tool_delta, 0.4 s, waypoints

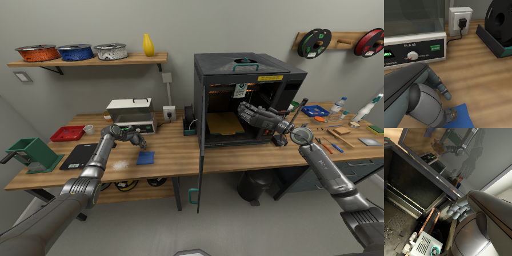R 308 379 592, -10 -7 99, -99 0 -10, 93, tips 18 0 148, 25 111 149, 5 111 149, -14 111 145, -33 112 128. L -329 694 616, 53 83 -16, 13 -26 -96, 10, tips 18 -36 148, 18 -75 150, 7 -52 88, -12 -48 79, -25 -46 71. Camera 769, 0 65 76, 100 0 0

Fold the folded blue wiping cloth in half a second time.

R500500500500500500499t500500500i500500500m500501500r500500500l500500500 L526511457509495505500t500500500i500500500m500501499r500500500l500500500
